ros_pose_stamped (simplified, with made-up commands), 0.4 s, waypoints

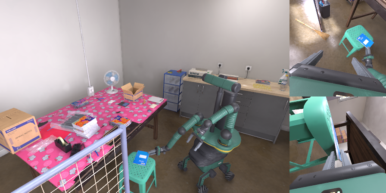R 737 -245 453, 100 -6 0, 0 0 100, 22. L 488 163 812, 57 -4 -82, -8 -100 0, 110. Base. Camera 1397 1041 1865, -39 -82 -41, -90 43 0
right_pose: {position: {x: 0.7372, y: -0.2450, z: 0.4528}, orientation: {x: 0.515, y: 0.483, z: 0.485, w: 0.516}}
right_gripper: {position: 0.0220}
left_pose: {position: {x: 0.4884, y: 0.1634, z: 0.8123}, orientation: {x: 0.953, y: -0.038, z: 0.302, w: 0.011}}
left_gripper: {position: 0.1100}
base: {forward: 0.0000, left: 0.0000, turn_left: 0.000}

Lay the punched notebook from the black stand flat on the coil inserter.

right_pose: {position: {x: 0.7465, y: -0.2462, z: 0.4528}, orientation: {x: 0.516, y: 0.484, z: 0.484, w: 0.515}}
left_pose: {position: {x: 0.4883, y: 0.1633, z: 0.8123}, orientation: {x: 0.953, y: -0.038, z: 0.302, w: 0.012}}
base: {forward: 0.0000, left: 0.0001, turn_left: 0.000}
